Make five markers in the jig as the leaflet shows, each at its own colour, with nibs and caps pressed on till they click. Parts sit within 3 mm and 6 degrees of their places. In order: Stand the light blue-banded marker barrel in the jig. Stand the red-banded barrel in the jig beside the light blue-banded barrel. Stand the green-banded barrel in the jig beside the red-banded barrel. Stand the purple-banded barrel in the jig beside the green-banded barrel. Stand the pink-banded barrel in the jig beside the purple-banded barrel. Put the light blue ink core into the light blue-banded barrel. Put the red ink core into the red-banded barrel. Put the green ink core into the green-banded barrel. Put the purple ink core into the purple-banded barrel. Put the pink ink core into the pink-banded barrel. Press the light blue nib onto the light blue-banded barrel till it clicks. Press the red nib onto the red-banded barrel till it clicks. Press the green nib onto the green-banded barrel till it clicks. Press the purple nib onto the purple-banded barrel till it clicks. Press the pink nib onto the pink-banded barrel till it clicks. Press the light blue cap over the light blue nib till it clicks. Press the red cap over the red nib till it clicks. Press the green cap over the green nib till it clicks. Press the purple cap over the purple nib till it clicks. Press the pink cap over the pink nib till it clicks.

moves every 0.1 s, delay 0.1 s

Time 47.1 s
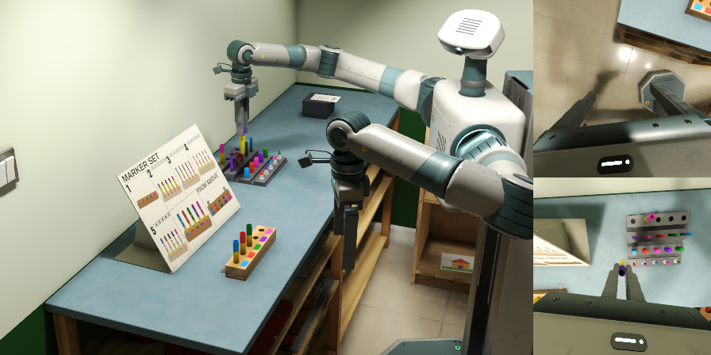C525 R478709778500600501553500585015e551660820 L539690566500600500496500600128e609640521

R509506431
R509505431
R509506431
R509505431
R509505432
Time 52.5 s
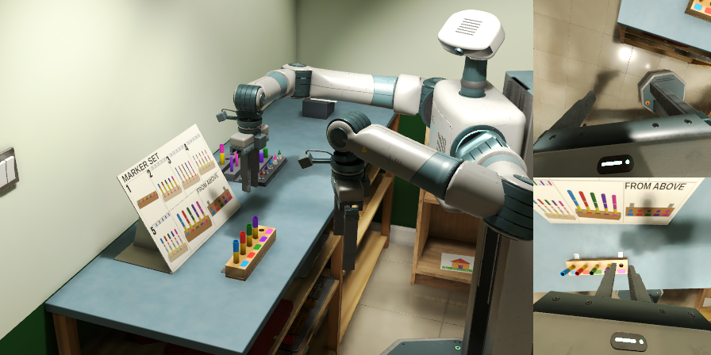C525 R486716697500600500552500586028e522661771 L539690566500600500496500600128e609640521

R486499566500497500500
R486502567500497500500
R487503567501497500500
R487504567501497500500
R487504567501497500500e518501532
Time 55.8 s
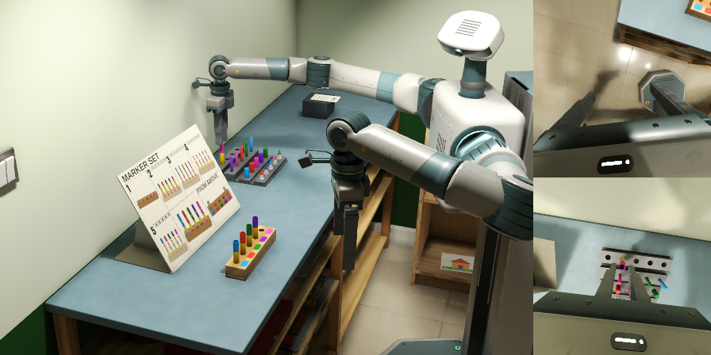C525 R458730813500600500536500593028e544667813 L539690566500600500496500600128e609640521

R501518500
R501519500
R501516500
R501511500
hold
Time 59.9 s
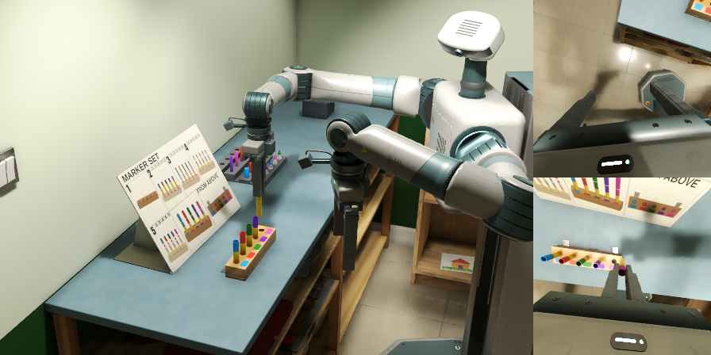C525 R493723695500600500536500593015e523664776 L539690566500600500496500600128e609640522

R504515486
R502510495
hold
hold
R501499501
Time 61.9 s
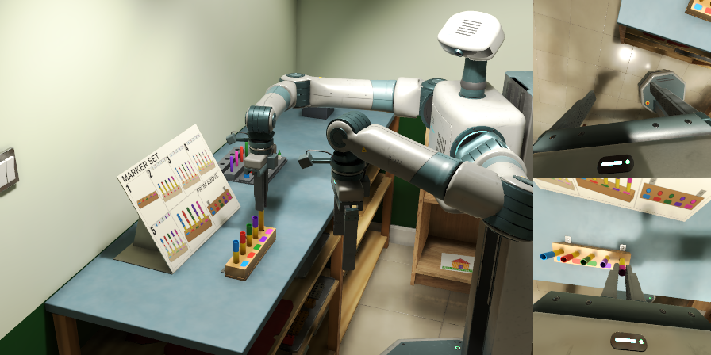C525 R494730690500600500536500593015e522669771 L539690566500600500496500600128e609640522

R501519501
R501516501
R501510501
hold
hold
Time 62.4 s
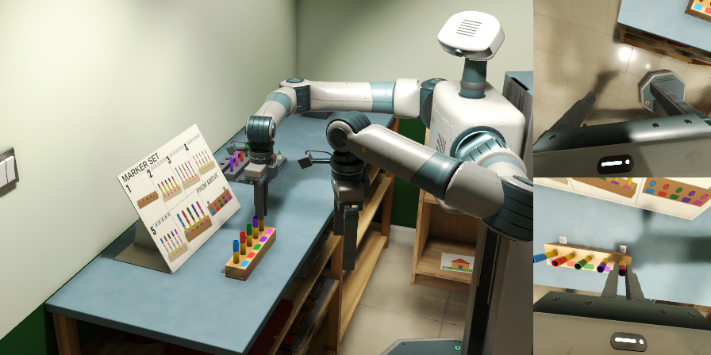C525 R494738690500600500536500593015e522673771 L539690566500600500496500600128e609640522

hold
R501499501500500500513
hold
hold
hold
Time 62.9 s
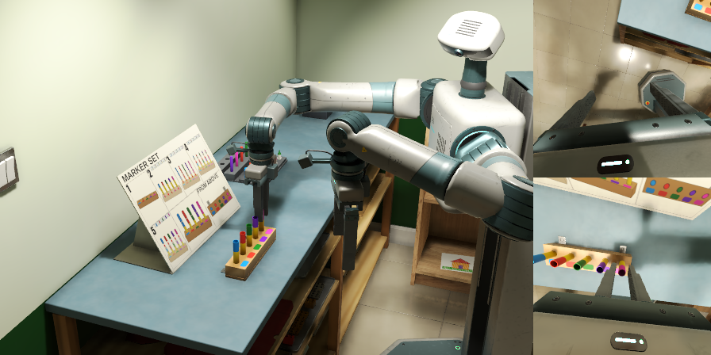C525 R494738690500600500536500593028e522673771 L539690566500600500496500600128e609640522

R501498501
R501491501
R501482501
R500465505e500478502
R499451510
R495446523
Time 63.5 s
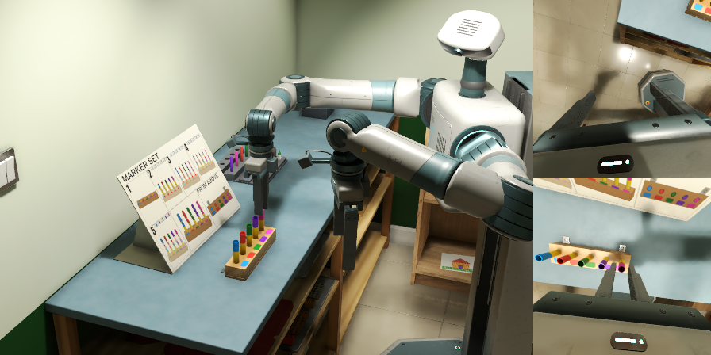C525 R494730691500600500536500593028e522670771 L539690566500600500496500600128e609640521

R492453537500500500494
R487468552500501500500
R485482562
R487495567
R489501569500501500500
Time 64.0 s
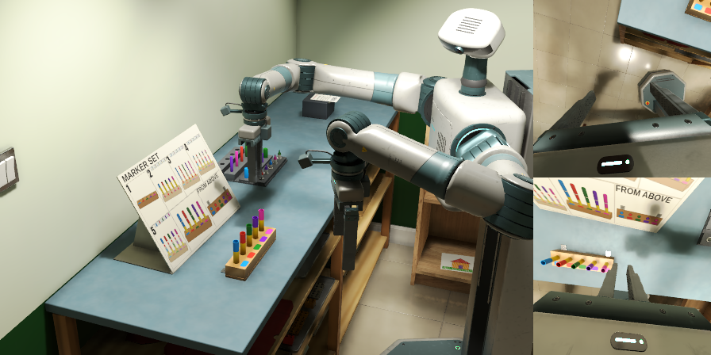C525 R489715710500600499536501593022e526660783 L539690566500600500496500600128e609639521

R493505569
R495506570501501500500
R497506570501501500500
R497506570
R498506570500502500500
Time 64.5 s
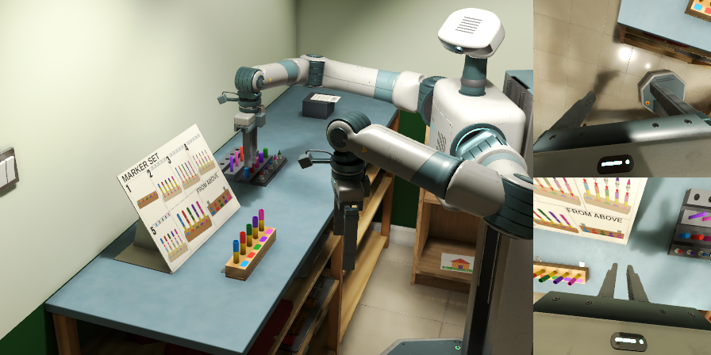C525 R485717739500600500537500593022e537663804 L539690566500600500496500600128e610639521

R499506570
R499506570e530501532
R500506570501501500500
R500505570
R500504570500502500500
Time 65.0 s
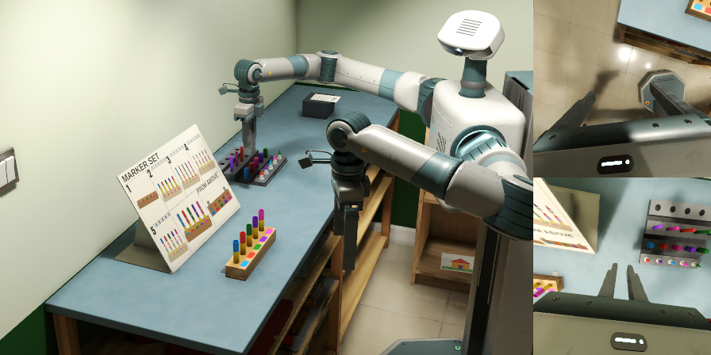C525 R484720770500600499539500592022e550664820 L539690566500600500496500600128e609640521

R500506570
R501506570
R501506569501501501500
R501506569
R501506569501501500500e516498510
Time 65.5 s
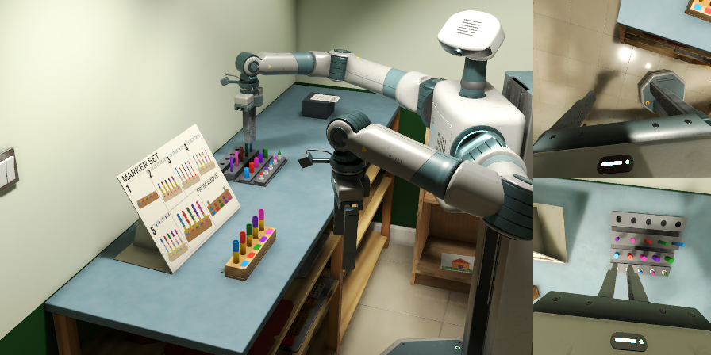C525 R483723800500600499541501591022e562666830 L539690566500600500496500600128e609640521

R501507569501501500500
R502508569
R502512567501501501500
R502515561
R501517550501501500500
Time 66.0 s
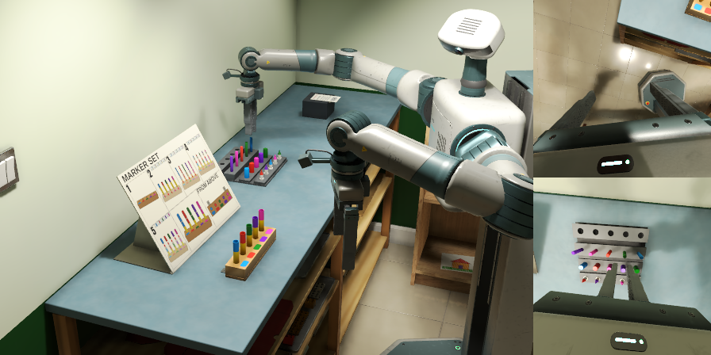C525 R483727830500600499542501591022e568666834 L539690566500600500496500600128e609640521

R501518532501501500500
R500516516
R500510506
hold
R501500500
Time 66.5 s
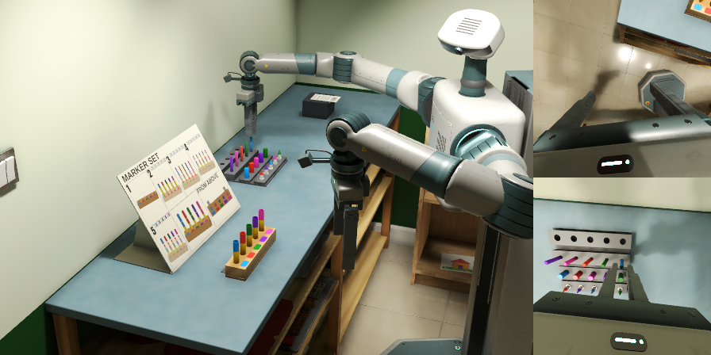C525 R483734841500600499543500590022e568668834 L539690566500600500496500600128e609640521

hold
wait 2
R501499499
R501499498
hold
R501499498
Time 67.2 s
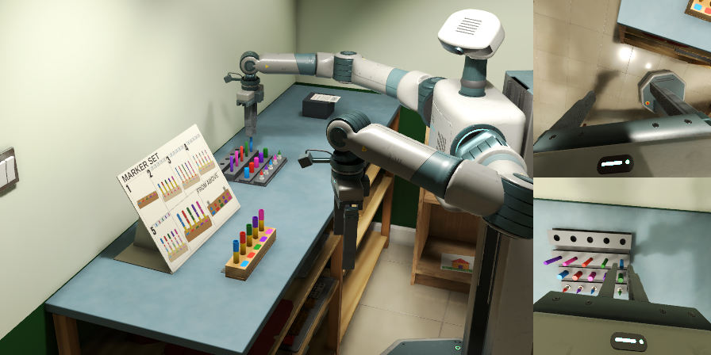C525 R483734841500600500543500590022e568669834 L539690566500600500496500600128e609640521

hold
hold
hold
R501504500
R501509500
R501511500
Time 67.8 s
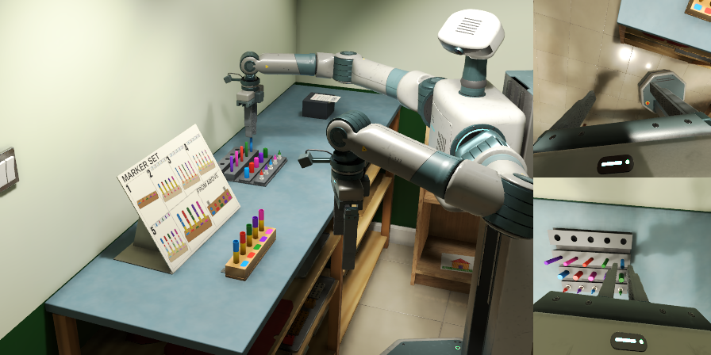C525 R483735840500600500543500590022e568669834 L539690566500600500496500600128e609640521

R501508500
hold
R501501500
hold
R501499500500500500478
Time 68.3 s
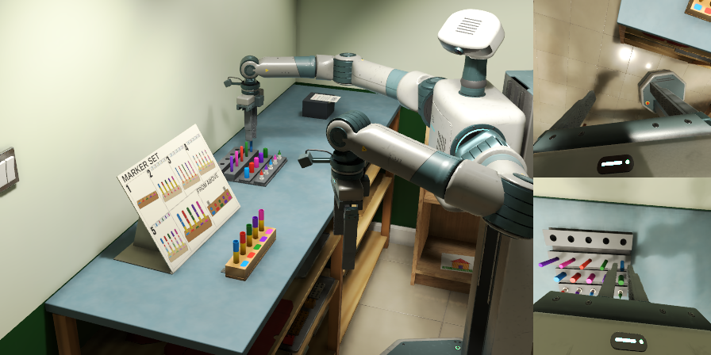C525 R483738840500600500543500590022e568670834 L539690566500600500496500600128e609640521

hold
R501499499
hold
R501495499
R501487500
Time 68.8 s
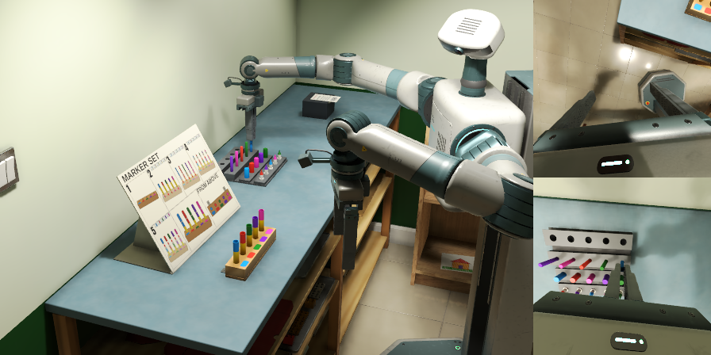C525 R483738840500600500543500590009e568670834 L539690566500600500496500600128e609640521

R500472499
R501456497
R501443491
R501438482
R500441470
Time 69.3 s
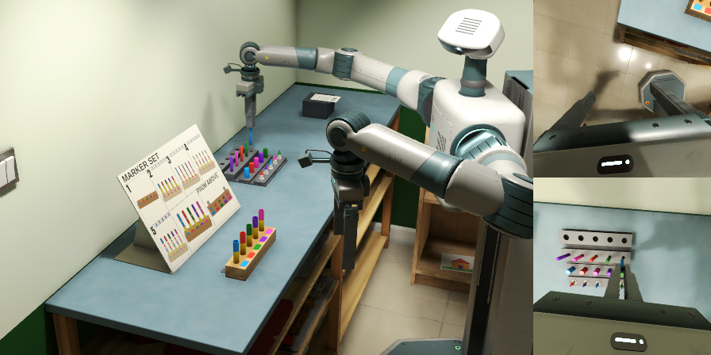C525 R483723839500600500543500590009e568666834 L539690566500600500496500600128e609640521

R499450457
R499462446
R499473438e487488490
R499483433
R499492431
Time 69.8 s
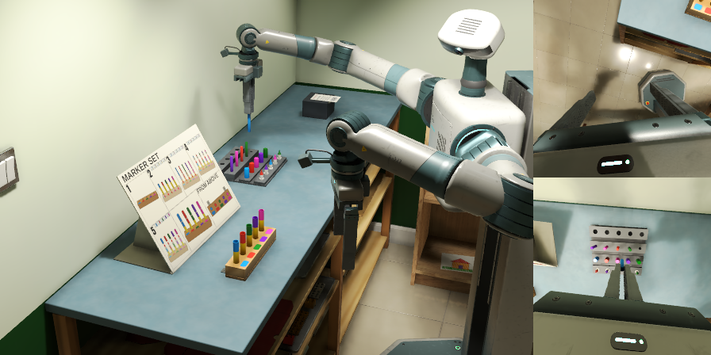C525 R482705818500600501543500590009e565659831 L539690566500600500496500600128e609640521

R499497431
R499500431
R499500431
R499500430
R499499430
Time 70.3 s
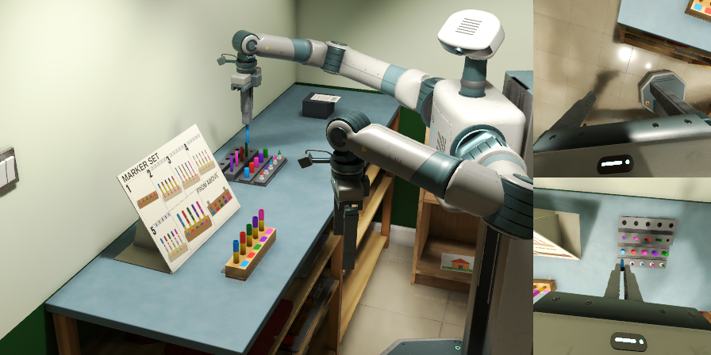C525 R482704785500600501543499590009e555658823 L539690566500600500496500600128e609640521

R498500430e471496472
R498500431
R499500431
R499499431
R499500431
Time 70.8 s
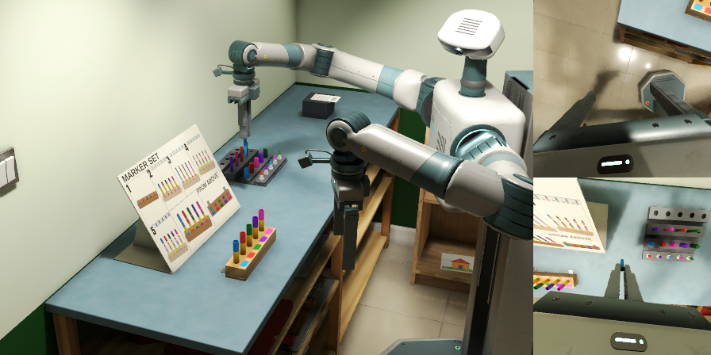C525 R481704758500600500543500590009e545656813 L539690566500600500496500600128e609640521

R499500431
R499500431
R499500431
R498500431
R498500431
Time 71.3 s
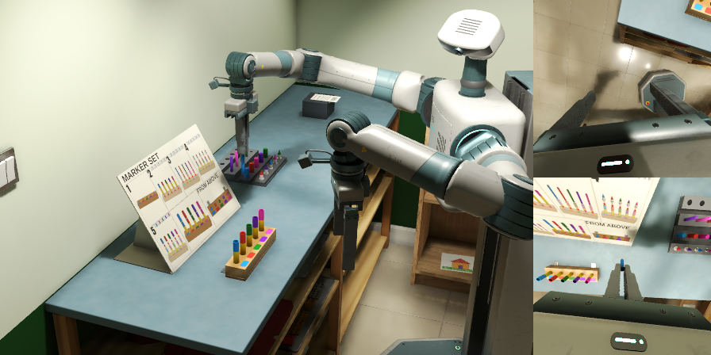C525 R480704724500600500543499590009e530655791 L539690566500600500496500600128e609640521

R498499431e478493446
R499500432e480494444
R499499432
R499500432
R499499432
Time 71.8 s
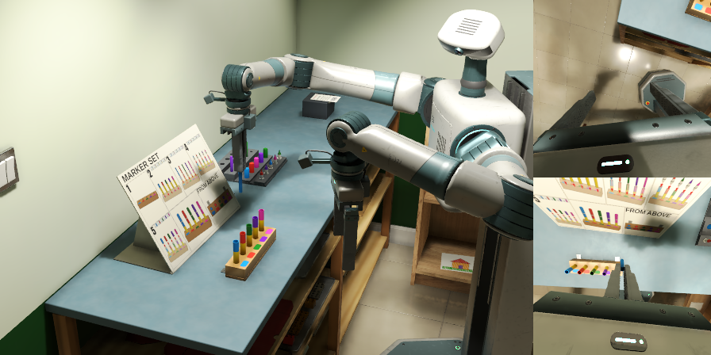C525 R479704697501600500543499590009e522653771 L539690566500600500496500600128e609640521

R499500432
R499500432
R499502432
R498504432
R499508437
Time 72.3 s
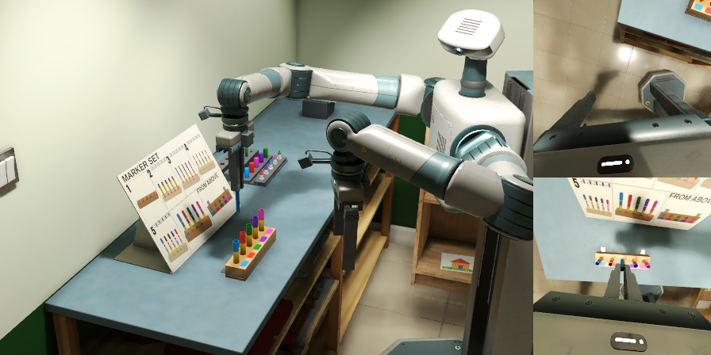C525 R478705664501600500543499590009e519652737 L539690566500600500496500600128e609640521

R499512444
R500515459
R500515476
R500512491
hold
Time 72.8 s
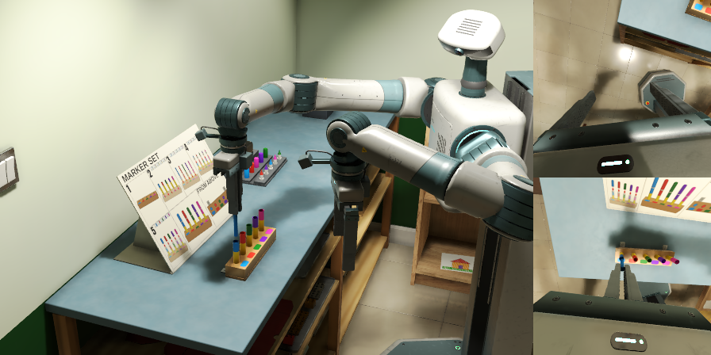C525 R478711647500600500543499590009e521654720 L539690566500600500496500600128e609640521

hold
hold
hold
hold
hold
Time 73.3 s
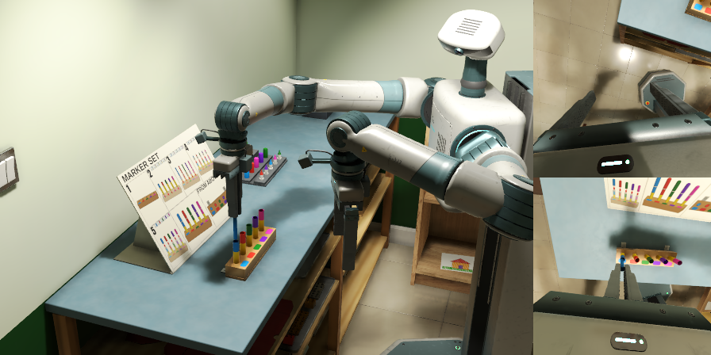C525 R478712646500600500543500590009e521655720 L539690566500600500496500600128e609640521

R502499503
hold
hold
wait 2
R501502501
R501505501
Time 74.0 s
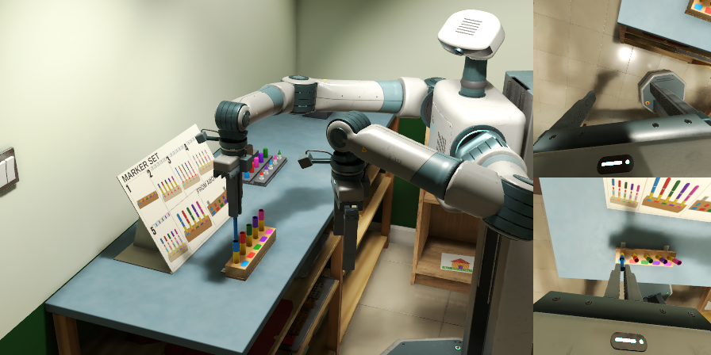C525 R478712647500600500543500590009e521655720 L539690566500600500496500600128e609640521

R501508501
R502510501
R502518501
R501527501
R501535501
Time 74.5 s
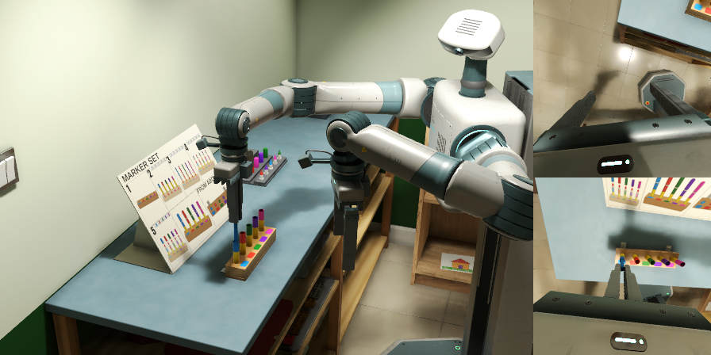C525 R478717647500600500543500590009e521657721 L539690566500600500496500600128e609640521

R501536502
R501530501
R501521501
R501511501
hold
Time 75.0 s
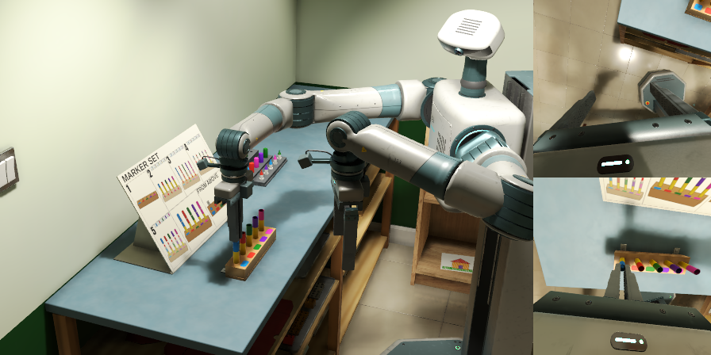C525 R478731647500600500543500590009e520665721 L539690566500600500496500600128e609640521

hold
hold
R501499502500500500513
hold
hold
hold
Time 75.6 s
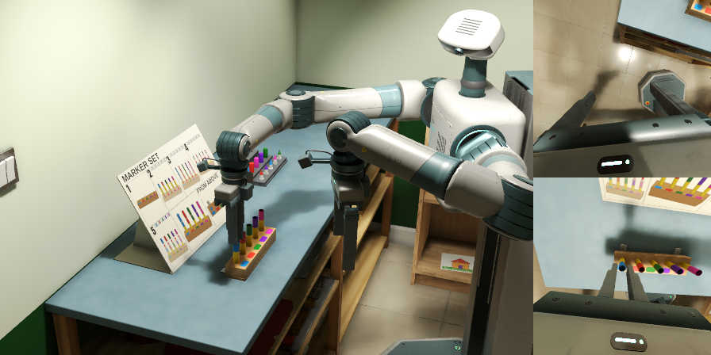C525 R478731647500600500543500590022e520666721 L539690566500600500496500600128e609640521

R501497501
R501492504
R501487509
R501484525
R501484541
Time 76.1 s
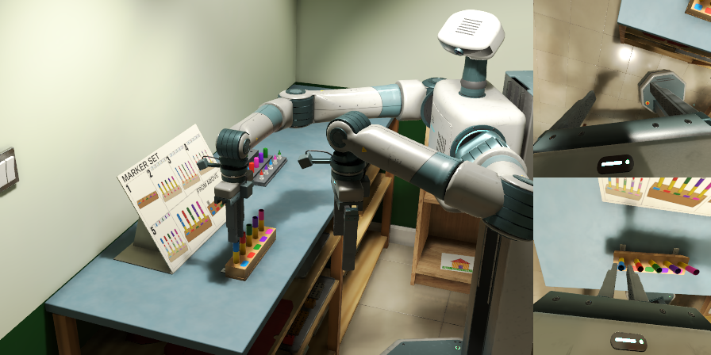C525 R478730648500600500543500590022e520665723 L539690566500600500496500600128e609640521

R501487557
R501491565
R501495568500499500500
R501497568
R502499568
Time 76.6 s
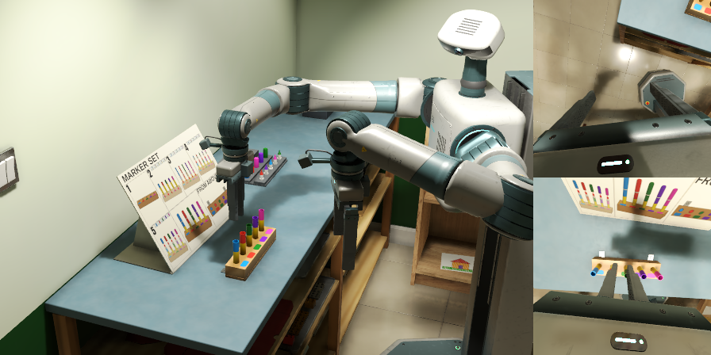C525 R477725673499600500542501591022e518663752 L539690566500600500496500600128e609640521

R502500568500499499500
R501500568
R501500569
R501500569
R501500568500499500500
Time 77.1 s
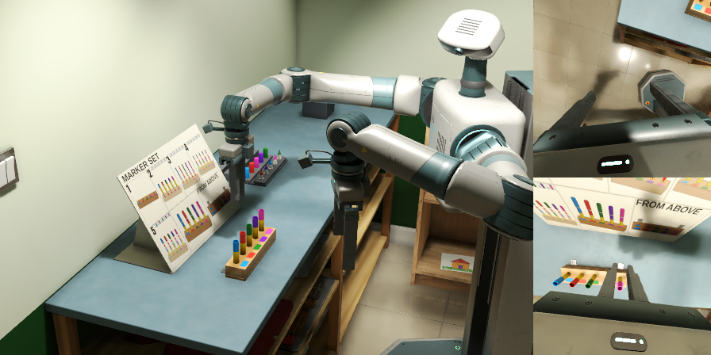C525 R477725700499600499541501591022e522664773 L539690566500600500496500600128e609640521

R501500568
R501500568501498500500
R501500569
R501500569
R501501569500499499500
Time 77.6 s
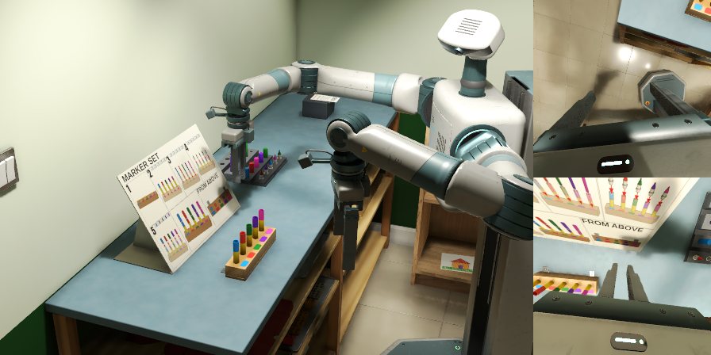C525 R477725729499600500539501592022e531665795 L539690566500600500496500600128e609640521

R501501568
R501501568
R501500568501499500500
R501500569
R501500568500499500500
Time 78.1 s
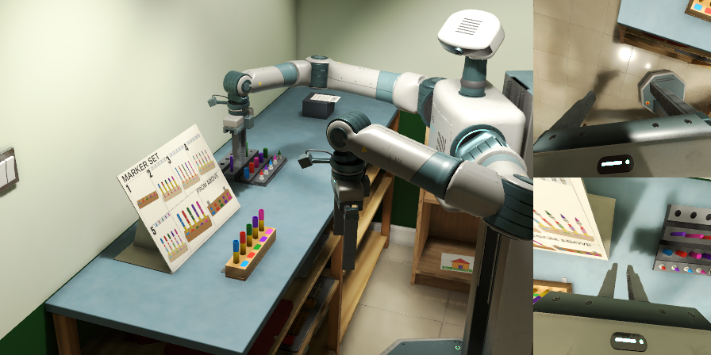C525 R476726759500600499538501592022e543666812 L539690566500600500496500600128e609640521

R501500568500499500500e524498525
R500500568
R500500568501499501500
R501502568
R501503568501499500500
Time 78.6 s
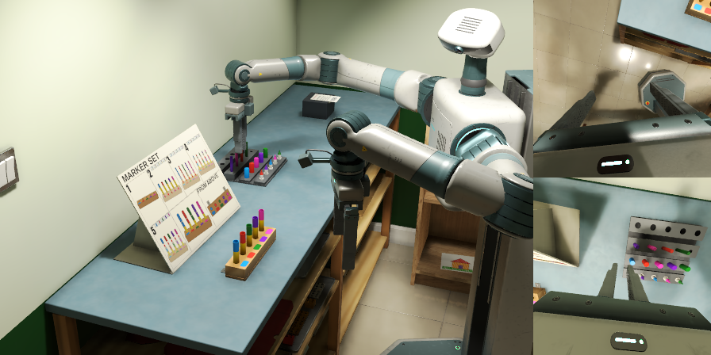C525 R476726788500600499537501593022e554665823 L539690566500600500496500600128e609639521

R501506566
R501510558
R501514548
R501515532
R501514517
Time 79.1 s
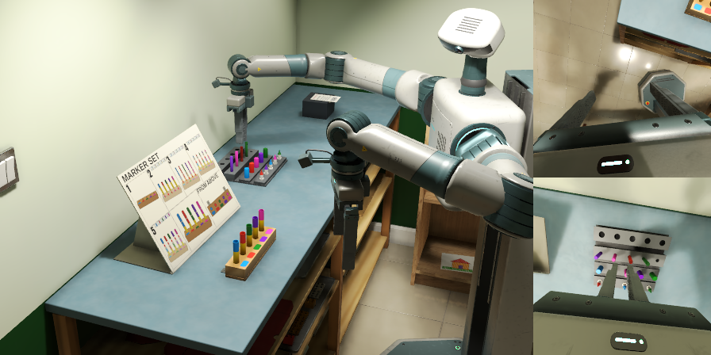C525 R476730815501600499536500593022e560667828 L539690566500600500496500600128e609639521

R501509506
hold
R501500500500499501500
hold
hold
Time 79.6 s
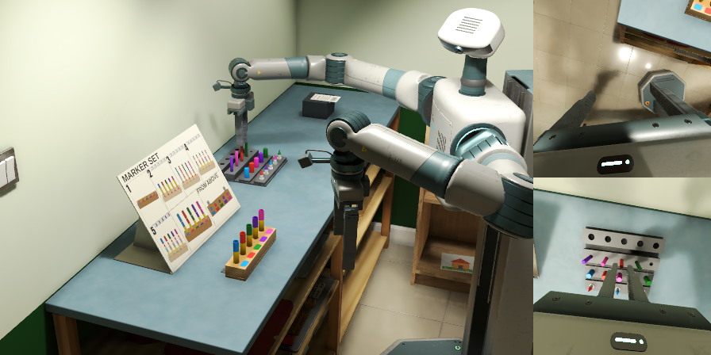C525 R476734819500600500536500593022e561668829 L539690566500600500496500600128e609639521

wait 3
R500499499
hold
hold
R501499499
hold
hold
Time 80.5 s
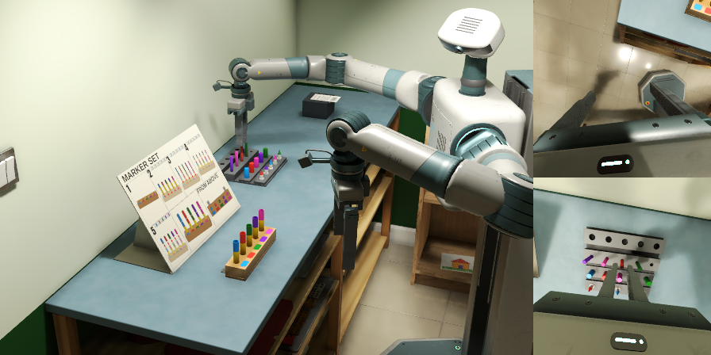C525 R475734819500600500535500594022e561669829 L539690566500600500496500600128e609639521

hold
R501505500
R501510500
R501511500
R500508500
R500504500
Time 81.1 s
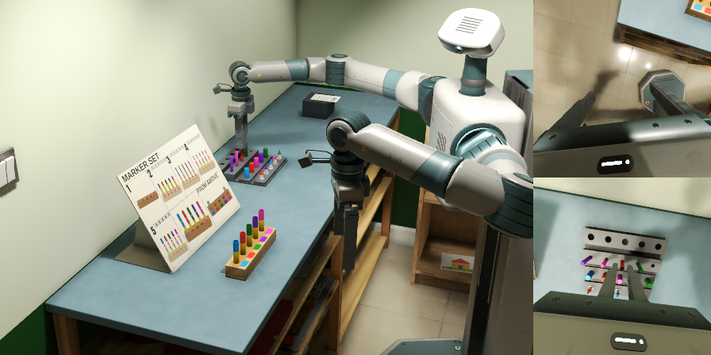C525 R475737819500600500535500594022e560670829 L539690566500600500496500600128e609639521

hold
hold
R501500500500500500478
hold
hold
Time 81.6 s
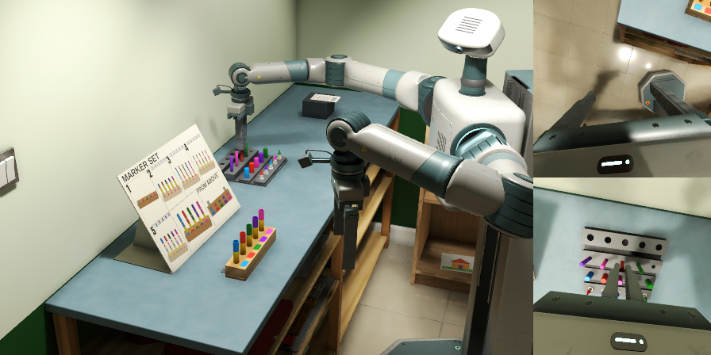C525 R475738819500600500535500594009e560670828 L539690566500600500496500600128e609639521

hold
R501498500
R501491500
R501481499
R501463498
R501449494
R499441484
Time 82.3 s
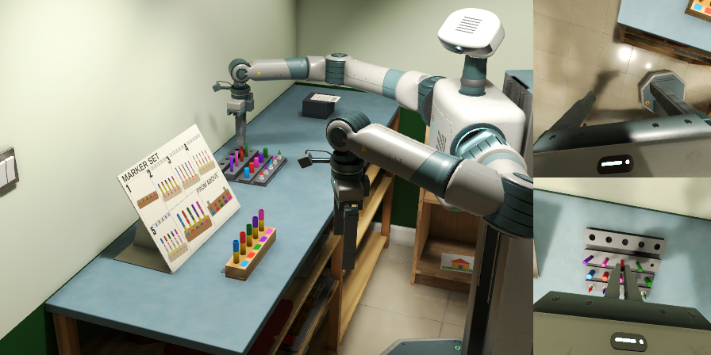C525 R475733819500600500535500594008e560668828 L539690566500600500496500600128e609639521

R497442471e485474488
R494453456
R492466444
R493480436
R494489433
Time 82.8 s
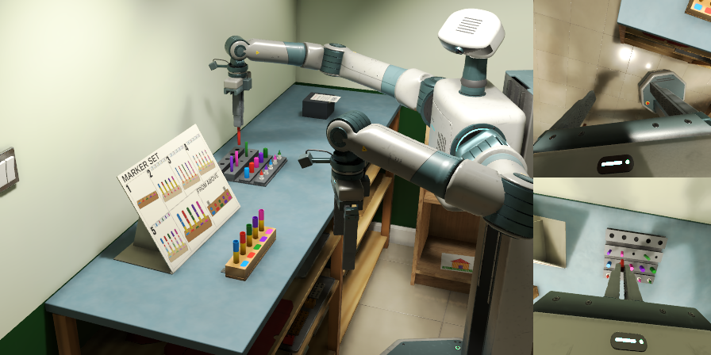C525 R473711805500600500535500594008e555659824 L539690566500600500496500600128e609640521

R497495431
R499497430
R501497430
R503497430
R504497430e475495470
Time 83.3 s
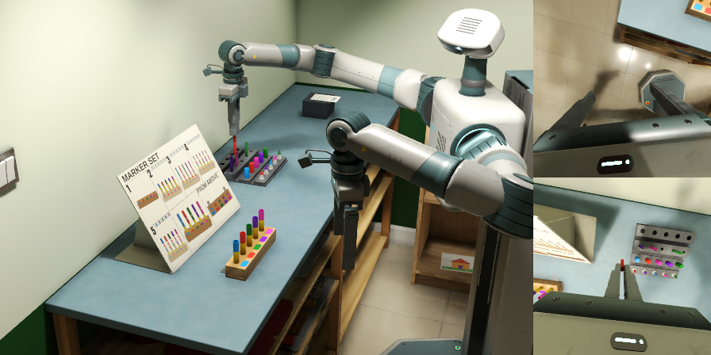C525 R472708775500600500535500594008e546658815 L539690566500600500496500600128e609640521

R505497431
R505497431
R506497431
R506497431
R507497431
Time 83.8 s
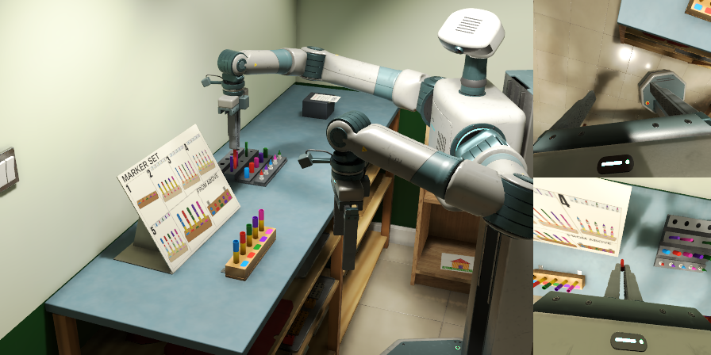C525 R473707745500600500535500594008e535656801 L539690566500600500496500600128e609639521

R507497431
R507497431
R507497431
R507497431
R507498431e483493445
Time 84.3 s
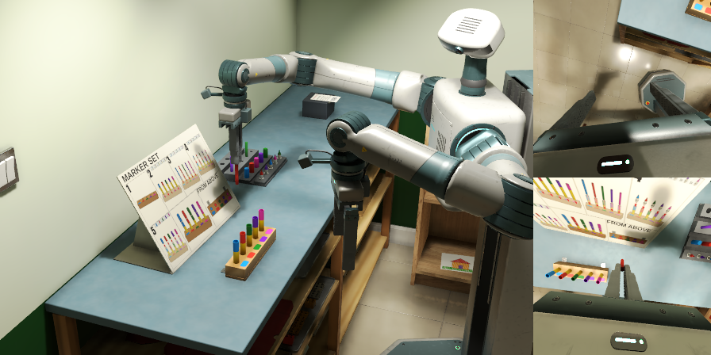C525 R476706714500600500535500594008e526655782 L539690566500600500496500600128e609639521

R507498432e486494445
R508498432
R508498432
R508500431
R508502433
